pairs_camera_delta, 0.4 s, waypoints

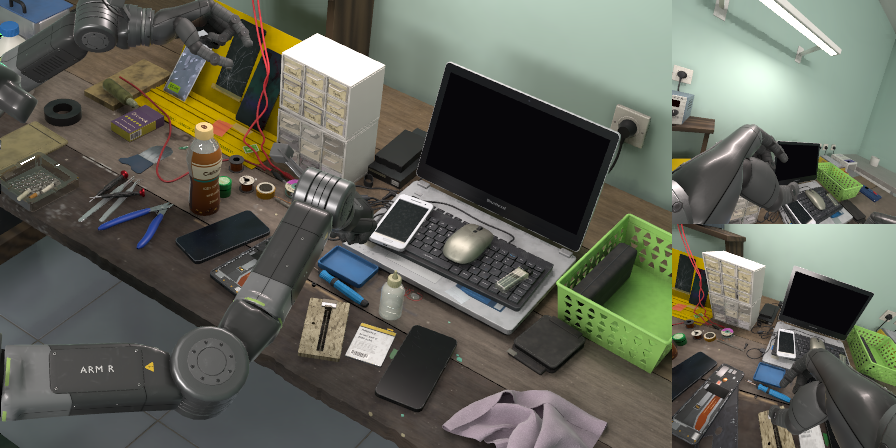R -15 20 1736, -31 56 77, 69 -42 59, 17, tips 15 23 125, 15 66 126, 6 43 74, -10 40 66, -21 39 60. L -159 -276 1776, 78 62 -3, -60 74 -29, 19, tips 15 -22 124, 15 -69 126, 6 -43 74, -10 -40 66, -21 -39 60. Camera 1264, 7 -77 -63

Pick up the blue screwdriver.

R: position x=+4 y=+3 z=+12 grip=-6 thumb thumb_x=+0 thumb_y=+6 thumb_z=+0 index index_x=+0 index_y=-2 index_z=+0 middle middle_x=+0 middle_y=+0 middle_z=+1 ring ring_x=+0 ring_y=+0 ring_z=+0 little little_x=+0 little_y=+0 little_z=+0 | L: position x=+17 y=+7 z=-18 rotation rx=+11.3 ry=+6.7 rz=+11.3 grip=-10 thumb thumb_x=+0 thumb_y=-9 thumb_z=-2 index index_x=+1 index_y=+10 index_z=-2 middle middle_x=+0 middle_y=-1 middle_z=+0 ring ring_x=+0 ring_y=+0 ring_z=-2 little little_x=+0 little_y=+0 little_z=-2
